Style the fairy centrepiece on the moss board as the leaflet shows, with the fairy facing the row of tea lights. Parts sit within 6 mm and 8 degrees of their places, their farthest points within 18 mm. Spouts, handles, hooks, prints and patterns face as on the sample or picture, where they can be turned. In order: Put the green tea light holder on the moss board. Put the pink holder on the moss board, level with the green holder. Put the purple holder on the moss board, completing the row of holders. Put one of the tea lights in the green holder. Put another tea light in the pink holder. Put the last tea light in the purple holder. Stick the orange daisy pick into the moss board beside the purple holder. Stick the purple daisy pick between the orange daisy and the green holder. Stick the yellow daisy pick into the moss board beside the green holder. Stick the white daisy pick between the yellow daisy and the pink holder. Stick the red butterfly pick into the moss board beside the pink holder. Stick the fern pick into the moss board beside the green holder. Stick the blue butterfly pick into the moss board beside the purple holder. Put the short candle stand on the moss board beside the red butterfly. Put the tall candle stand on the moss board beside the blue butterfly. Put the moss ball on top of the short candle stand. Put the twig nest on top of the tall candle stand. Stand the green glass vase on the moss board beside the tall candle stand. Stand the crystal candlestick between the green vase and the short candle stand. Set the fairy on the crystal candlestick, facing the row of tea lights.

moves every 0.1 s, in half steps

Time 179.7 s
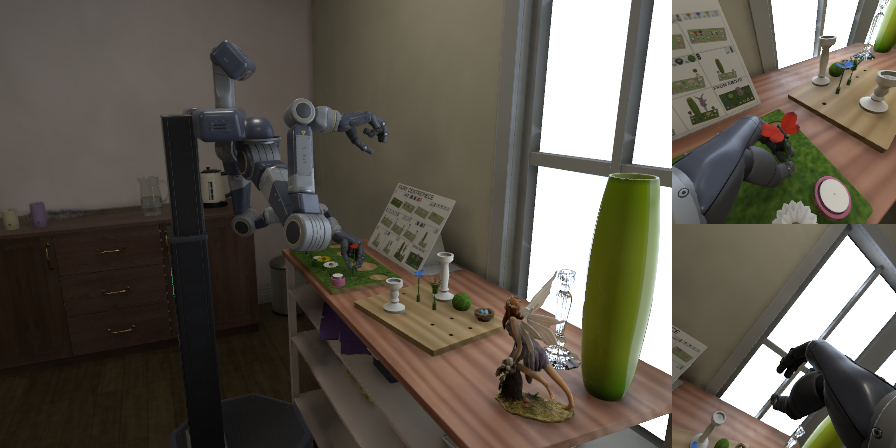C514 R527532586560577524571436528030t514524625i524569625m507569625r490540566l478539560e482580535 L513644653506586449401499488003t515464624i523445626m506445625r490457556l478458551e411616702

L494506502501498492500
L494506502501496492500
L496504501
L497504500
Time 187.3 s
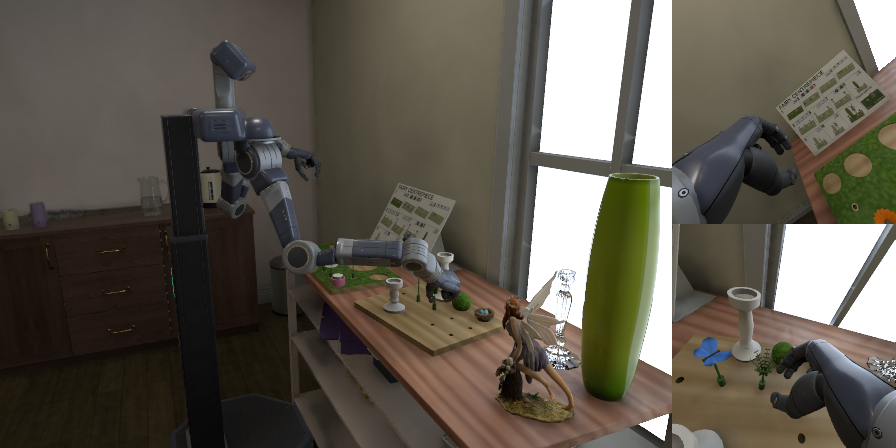C514 R573643577494590542597495526028t515526625i524569625m507568625r490540566l478539560e476605560 L473577737533594509409534476028t515474624i523432625m506431625r490459566l479461559e392603728

R496504505
R494512512
R494518519502498499500
R496520521
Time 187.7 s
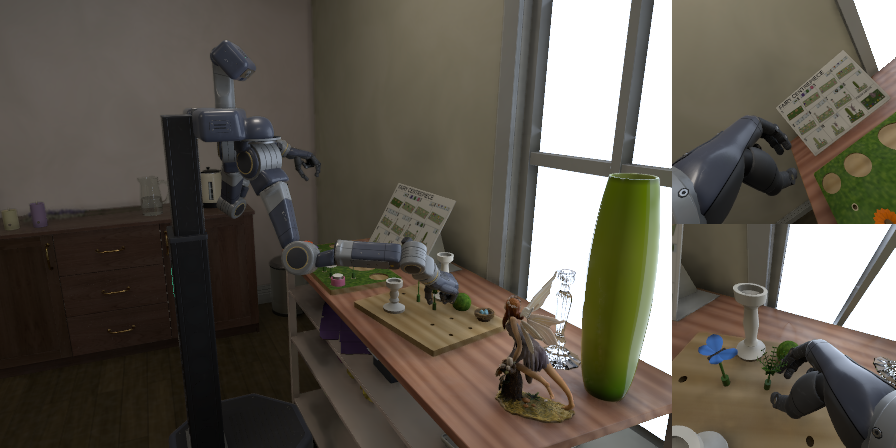C514 R573646580494590543596494526028t515526625i524569625m507568625r490540566l478539560e476606561 L473577737533594509409534476028t515474624i523432625m506431625r490459566l479461559e392603728

R496522521
R494522522
R494518519
R495512514
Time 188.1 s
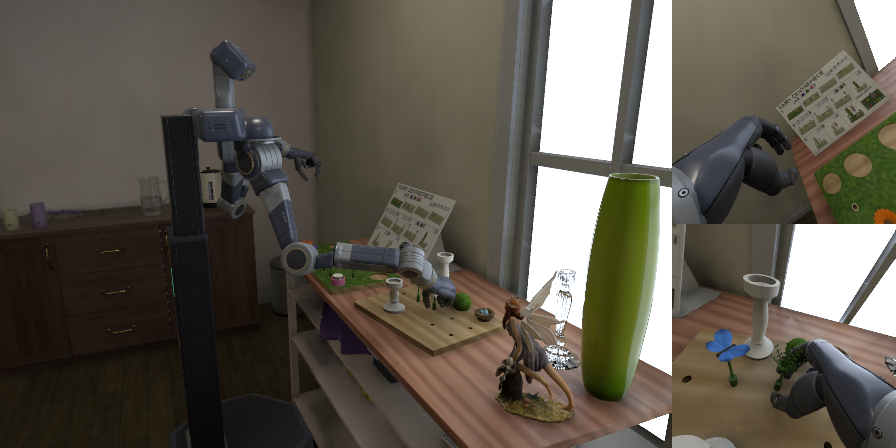C514 R572651585494590543596494526028t515526625i524569625m507568625r490540566l478539560e474607563 L473577737533594509409534476028t515474624i523432625m506431625r490459566l479461559e392603728

R498506507
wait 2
Rt500502500i500499500m500499500
Rt500505500i500496500m500495500
Rt500505500
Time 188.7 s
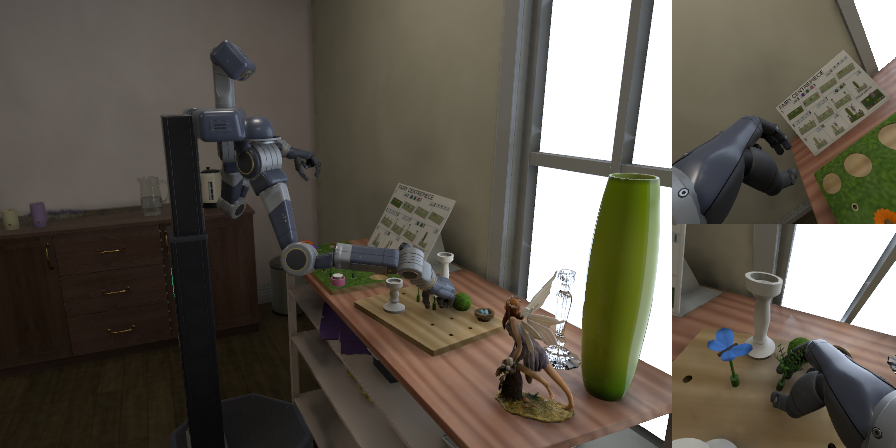C514 R572651585494590543596494526025t515527625i524567625m506567625r490540566l478539560e474607564 L473577737533594509409534476028t515474624i523432625m506431625r490459566l479461559e392603728

Rt500505500i500496500m500495500
Rt500505500i500495500m500495500
Rt500505500m500495500
Rt500505500i500495500m500495500
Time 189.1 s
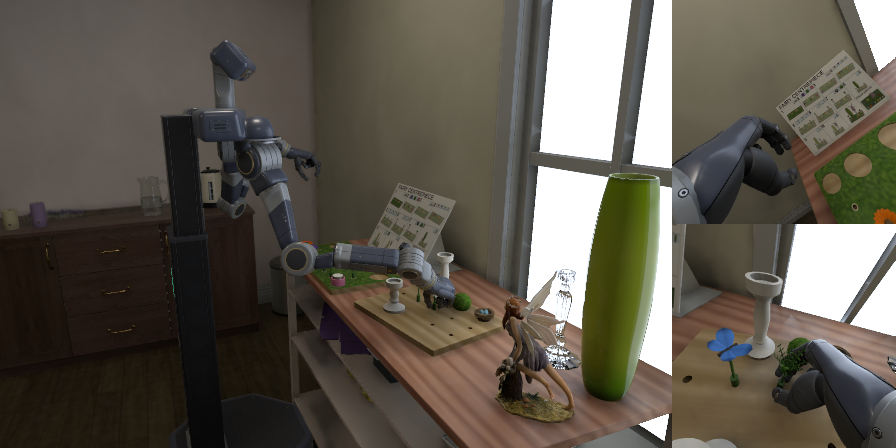C514 R572651585494590543596494526013t515533625i524562625m506560625r490540566l478539560e474607564 L473577737533594509409534476028t515474624i523432625m506431625r490459566l479461559e392603728

Rt500505500i500495500m500495500
Rt500505500i500495500m500495500
Rt499500500i500495500m500499500
Ri500495500m500500499
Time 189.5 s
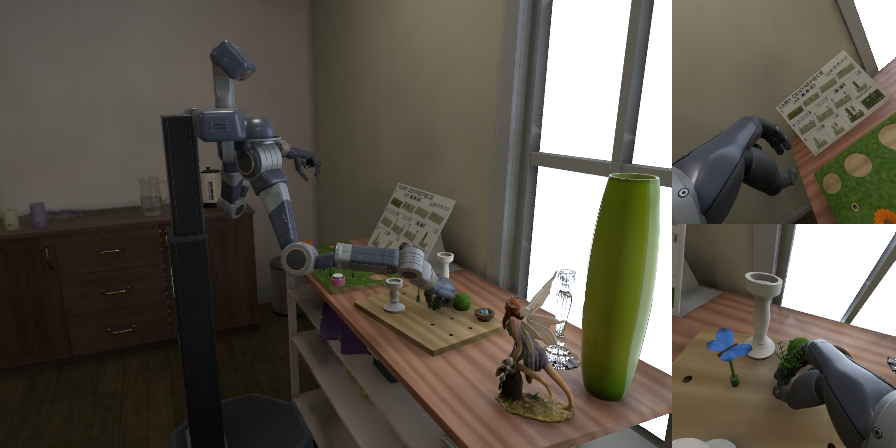C514 R572651585494590543596494526006t516536625i524557626m507557626r490540566l478539560e474607564 L473577737533594509409534476028t515474624i523432625m506431625r490459566l479461559e392603728

Ri500494500
Rt500506498i499499499m500497499
Rt501513496i499498498m499494498r500500499l500500498
Rt502519494i498496497m499491497r500500497l501500497
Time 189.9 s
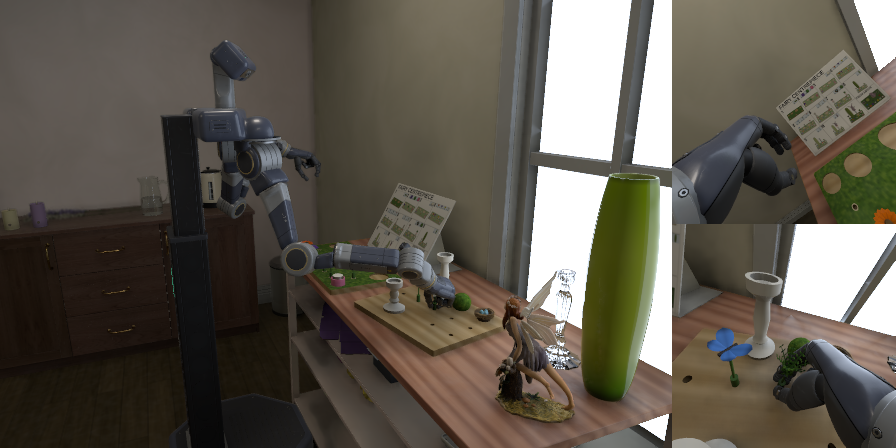C514 R572651585494590543596494526004t515536625i524554625m507557625r490540566l478539559e474607564 L473577737533594509409534476028t515474624i523432625m506431625r490459566l479461559e392603728

Rt502516495m499493497
Rm500493497r500500497l501501497
R499492498t501514495r500500497
R499482498l501500498
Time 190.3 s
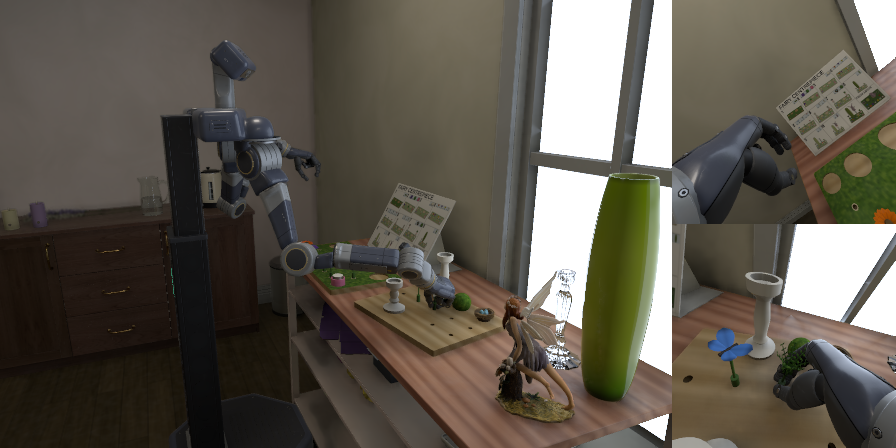C514 R572651585494590543596494526003t516537625i524554625m506556625r490540562l479540556e474607564 L473577737533594509409534476028t515474624i523432625m506431625r490459566l479461559e392603728

R497468500r500500497l500500498
R498456501
R498440501r500500497l500500498
R497426500
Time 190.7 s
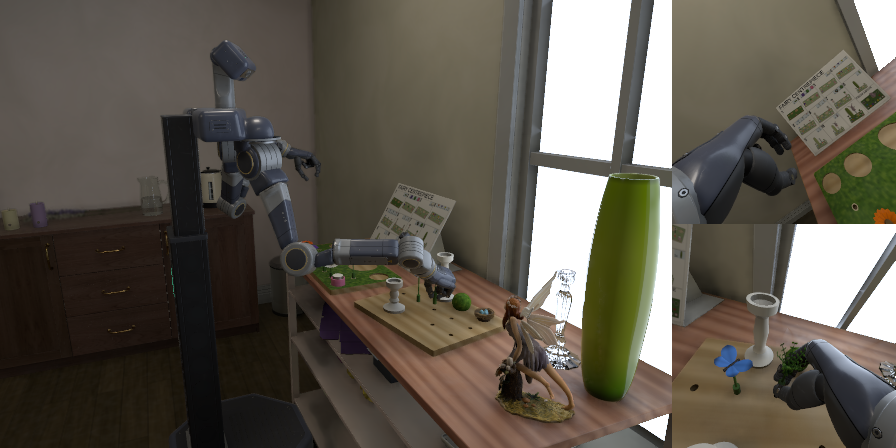C514 R572641585494590543596494526003t516538625i524554625m507557625r491540559l479540554e475607563 L473577737533594509409534476028t515474624i523432625m506431625r490459566l479461559e392603728

R496412501t500514495r499501498l500501498e512486479
R495400504
R490394513500496500500t500515494m499492496
R484396525500492500500t501517494i499494498m499491496r500501499l500501499
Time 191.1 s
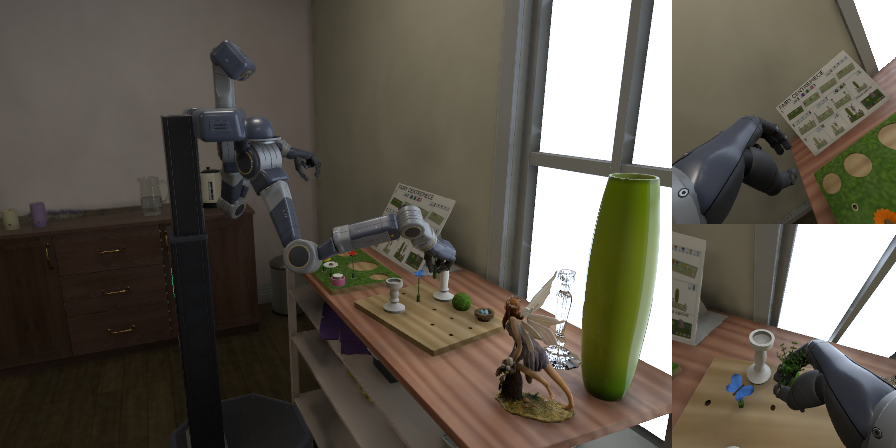C514 R571620586494590542596494527003t515538624i524554625m506557625r490541557l478541552e478604559 L473577737533594509409534476028t515474624i523432625m506431625r490459566l479461559e392603728

R472410543501486502500t501519493i498493498m499490496
R458428561501480502500r500501499
R448454574500476500500i498493497r500502499
R442478583500476500500m500490495e497506510
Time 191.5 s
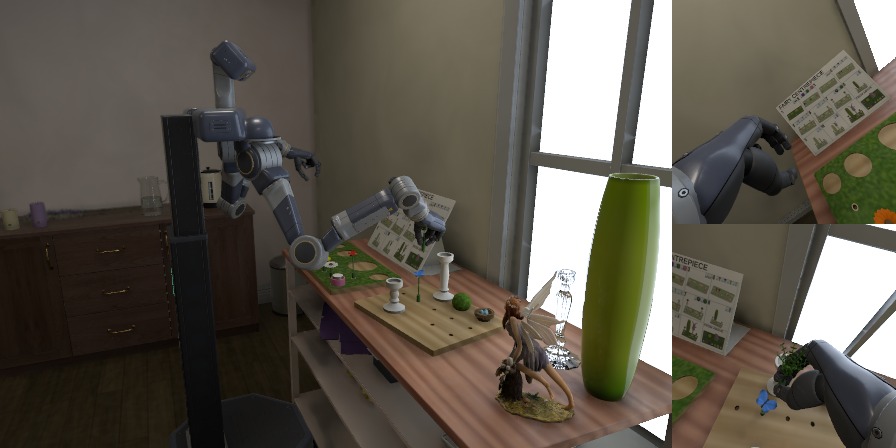C514 R563605599488590541591494540002t515538624i523554625m506556625r490542556l478541551e481602559 L473577737533594509409534476028t515474624i523432625m506431625r490459566l479461559e392603728

R440498587501476502500
R440512587500474500500
R440522587500474500500t500518493
R442526586502476499500t500513496i499496499m499493497
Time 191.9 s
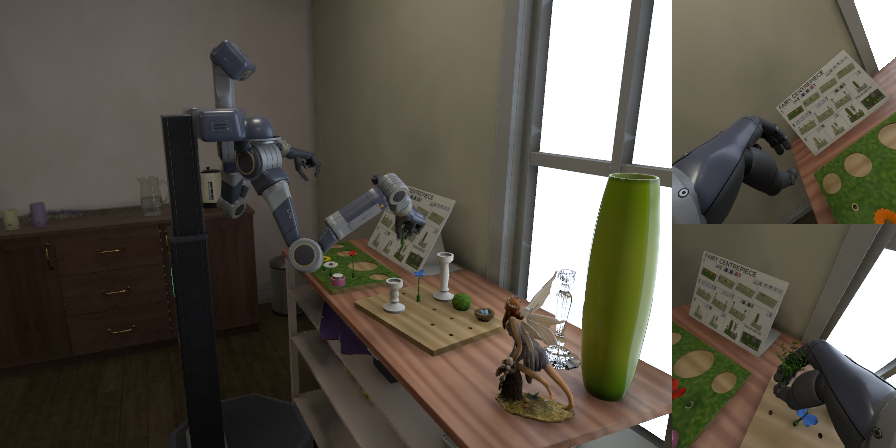C514 R549607618480591538582495556002t515538624i523553625m507556625r490543556l478541551e478605564 L473577737533594509409534476028t515474624i523432625m506431625r490459566l479461559e392603728

R442526586503476500500
R441524584501476502500
R441526584500476500500t500514495e492510519
R442526586500476500500
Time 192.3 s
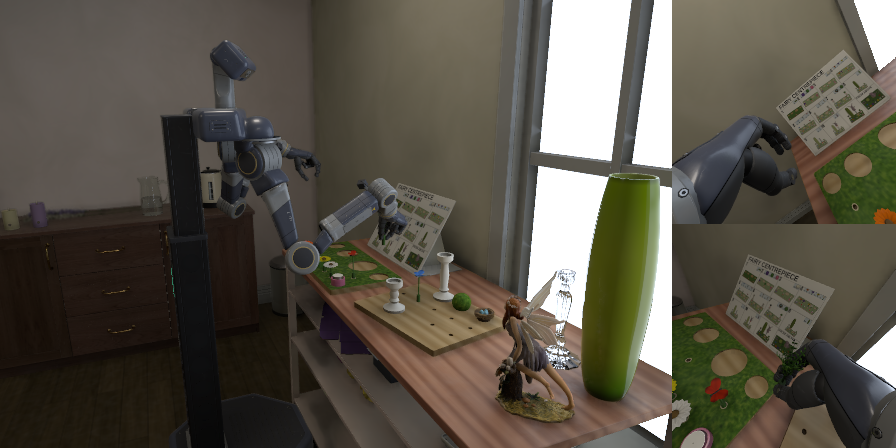C514 R536613637473590534570494571003t515538625i523554625m506556625r490543556l478541551e475609569 L473577737533594509409534476028t515474624i523432625m506431625r490459566l479461559e392603728

R442526586500476500500
R441526584500476500500
R441526584502476499500
R441526584502476499500
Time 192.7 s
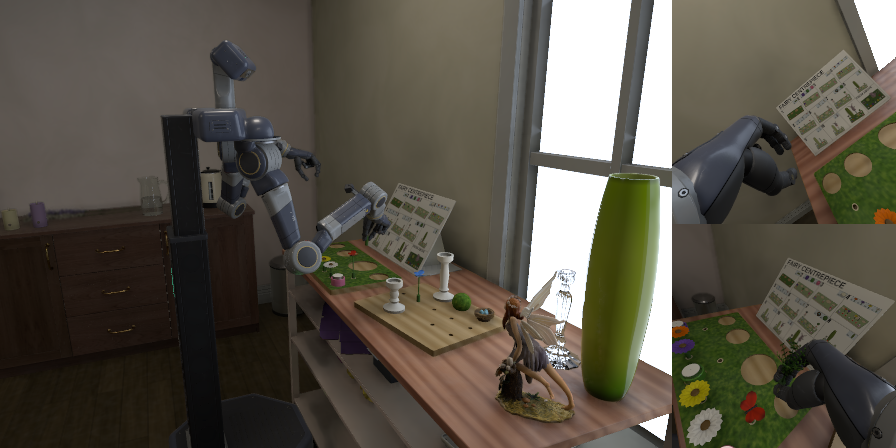C514 R523619656468590528556494583003t515538625i523554625m506557625r490543556l478541551e475610575 L473577737533594509409534476028t515474624i523432625m506431625r490459566l479461559e392603728

R441526584500476500500t499514495i499495498
R444526585500478500500e525492524
R444528585501478502500t500516494i499494497m500491496e526490525
R442530583503476500500t500518493i499494497e527490532
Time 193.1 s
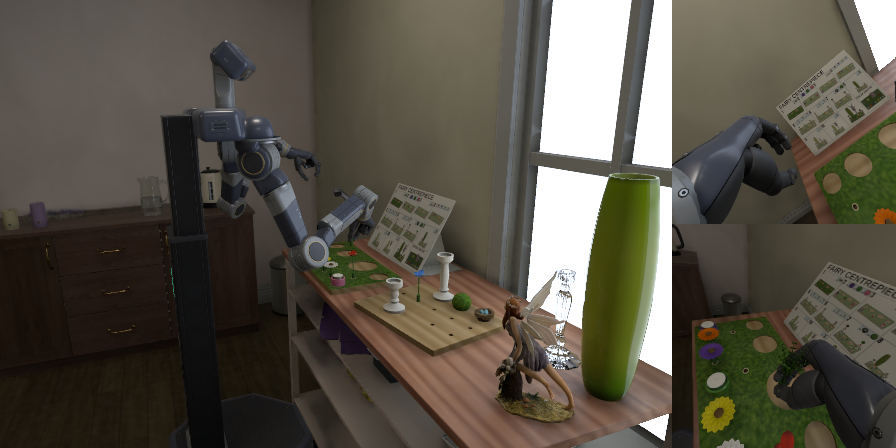C514 R511625675463590521540495591003t515538625i523554625m506557625r490543556l478541551e480609581 L473577737533594509409534476028t515474624i523432625m506431625r490459566l479461559e392603728

R443538580502478499500i499493497m500490495
R445546576502482499500t500519493
R455550564502488499500i498494498
R466552548500494500500m499489495
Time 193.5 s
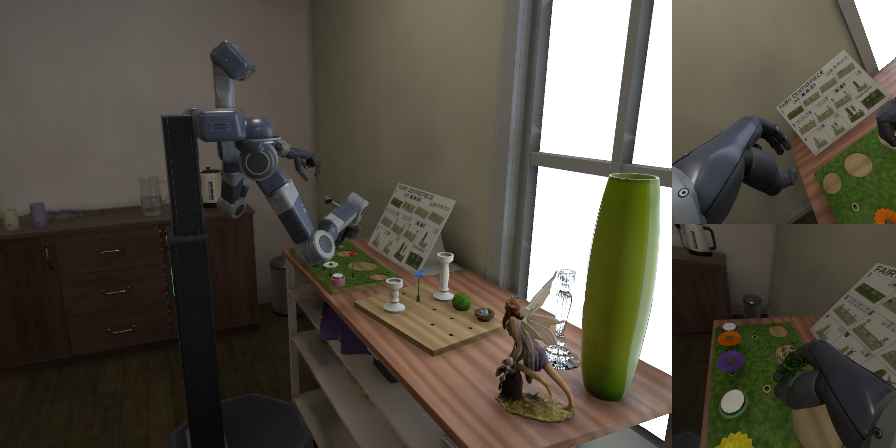C514 R499635692460590516526495596002t515538625i524553625m507557625r490543556l478541551e483607589 L473577737533594509409534476028t515474624i523432625m506431625r490459566l479461559e392603728

R477548530
R488540514503500500500
R495528504t500518493m499490495
R498514501t500513495i499496498m499492496
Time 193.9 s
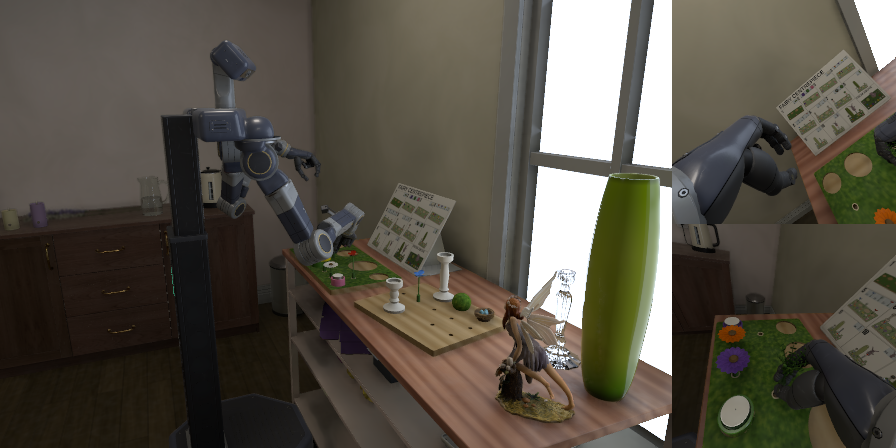C514 R496644697460590516525494597002t515538625i523554625m506557625r490543556l478541551e482608592 L473577737533594509409534476028t515474624i523432625m506431625r490459566l479461559e392603728

R499506498
Rm500492497
hold
hold
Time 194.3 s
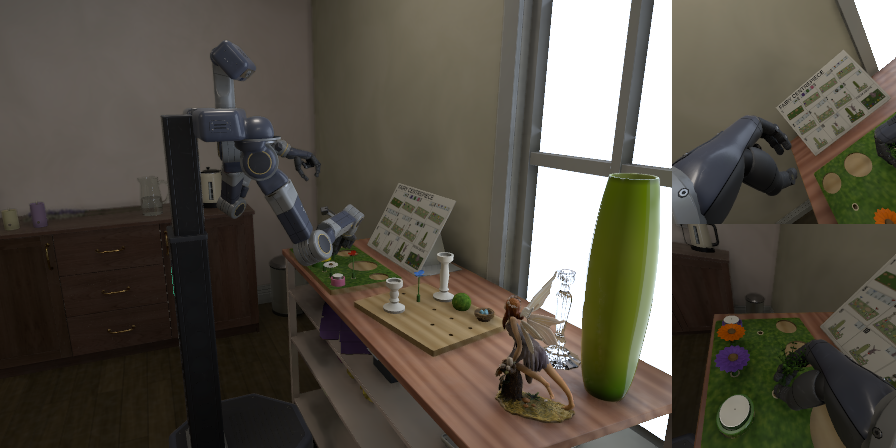C514 R495645697460590516525494597003t515538624i524554625m506557625r490543556l478541551e482608592 L473577737533594509409534476028t515474624i523432625m506431625r490459566l479461559e392603728

hold
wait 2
R500498497
hold
R499500496
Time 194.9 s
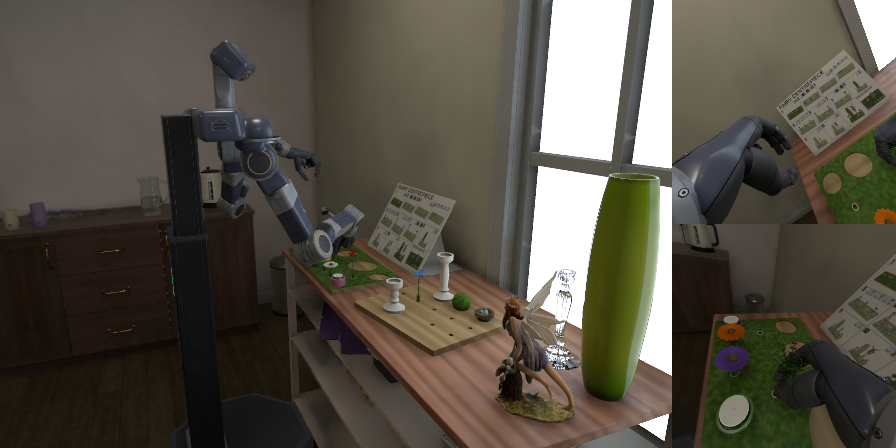C514 R496645697460590516526494597003t515538624i524554625m507557626r490543556l478541551e482608592 L473577737533594509409534476028t515474624i523432625m506431625r490459566l479461559e392603728

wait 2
R499498498
R499500498
R496502498
R493504498
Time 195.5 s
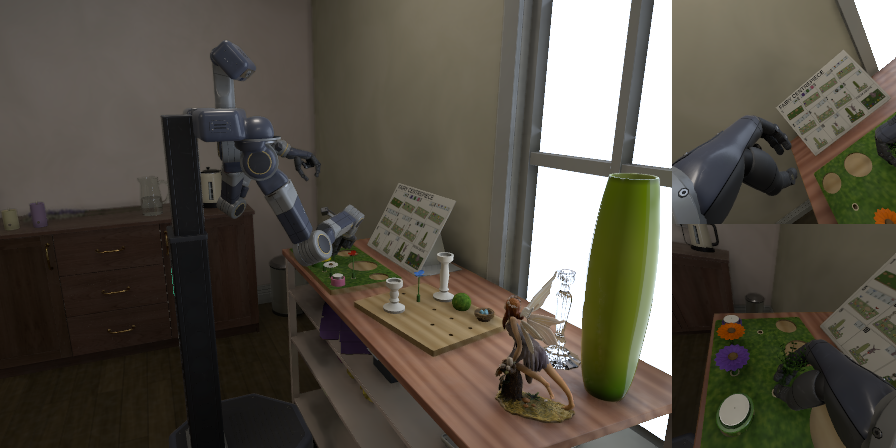C514 R495645697460590516526494597003t515538624i523554625m507557626r490543556l478541551e481609591 L473577737533594509409534476028t515474624i523432625m506431625r490459566l479461559e392603728

R495506496
R498506497
R499504498
R499504498
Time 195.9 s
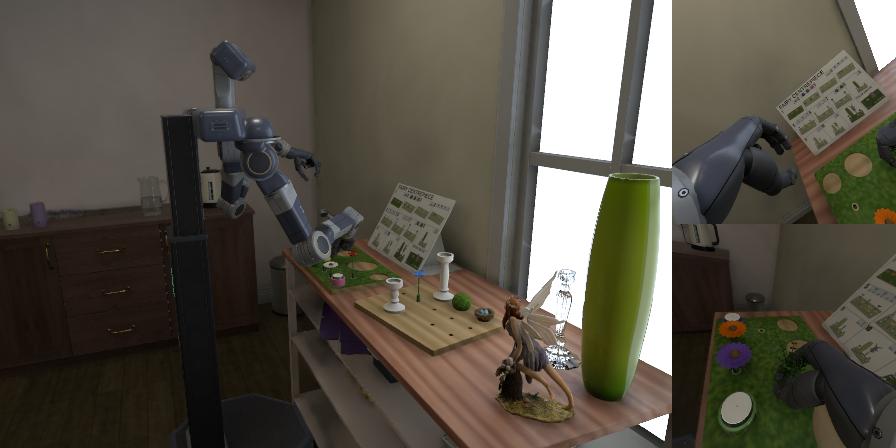C514 R495647696460590516525494597003t515538624i523554625m507557626r490543556l478541551e481609591 L473577737533594509409534476028t515474624i523432625m506431625r490459566l479461559e392603728

hold
R500502497
R500502497
R498502497
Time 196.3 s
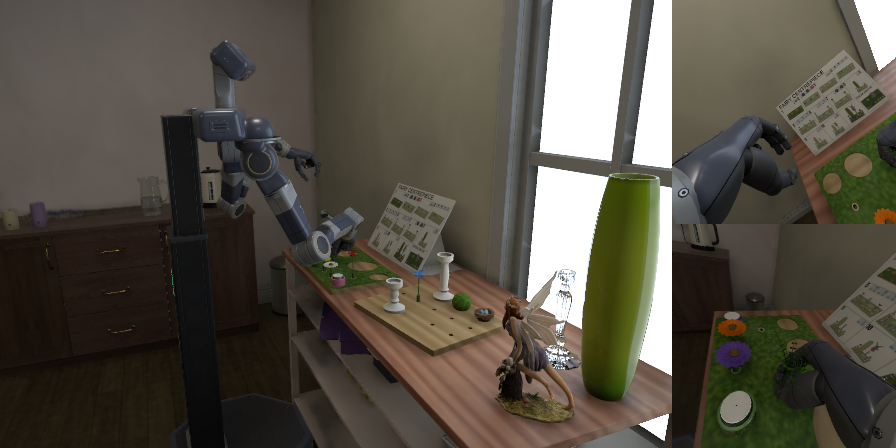C514 R495648696460590516526494597003t515538624i523554625m507557626r490543556l478541551e480609591 L473577737533594509409534476028t515474624i523432625m506431625r490459566l479461559e392603728

R498504497
R499506498
R499506498i499497499m499491496
R499506498t500516495i499496499m499490496
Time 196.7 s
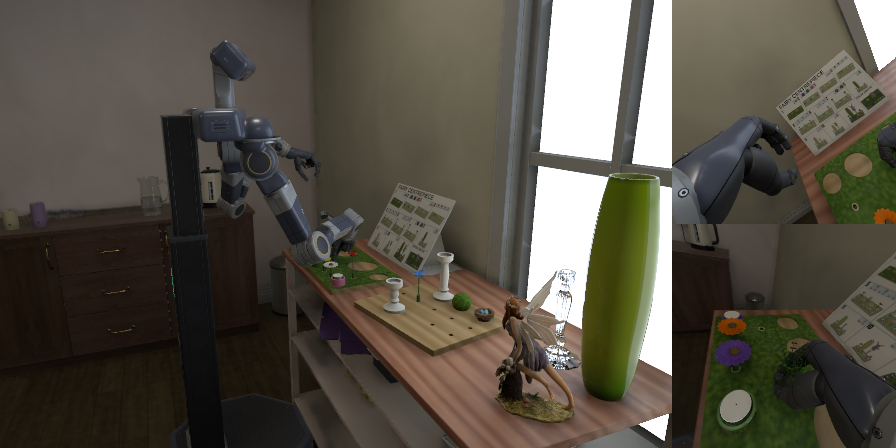C514 R495648696460590516526494597003t515538624i523554625m506557625r490543556l478541551e480609591 L473577737533594509409534476028t515474624i523432625m506431625r490459566l479461559e392603728

R499508498t501518494i499495499m499489495
R499512498t501519493i499494498
R498514497
R498514497t500519493
